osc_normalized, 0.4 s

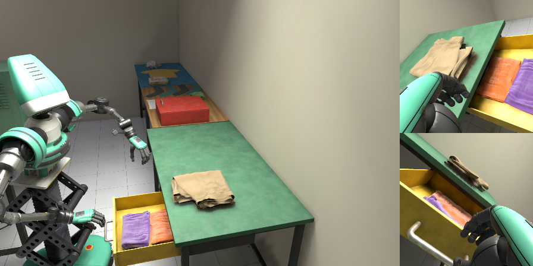R 319 -180 757, 46 19 -87, 81 32 50, 32, tips 15 23 124, 21 70 125, 4 70 125, -12 71 122, -28 73 109. L 455 149 934, -1 -19 -98, -89 44 -7, 60, tips 15 -9 125, 21 -84 125, 4 -84 125, -13 -85 122, -28 -86 109. Base. Camera 874 -1351 1841, -4 90 -43, 100 5 1

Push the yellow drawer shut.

[-0.016, 0.005, -0.105, 0.013, -0.030, -0.004, 0.34, 0.000, 0.000, 0.000, 0.000, 0.000, 0.000, 0.000, 0.000, 0.000, 0.000, 0.000, 0.000, 0.000, 0.000, 0.000, -0.009, 0.074, 0.031, -0.004, -0.008, -0.052, -0.24, 0.000, 0.000, 0.000, 0.000, 0.000, 0.000, 0.000, 0.000, 0.000, 0.000, 0.000, 0.000, 0.000, 0.000, 0.000, 0.000, 0.000, 0.000]
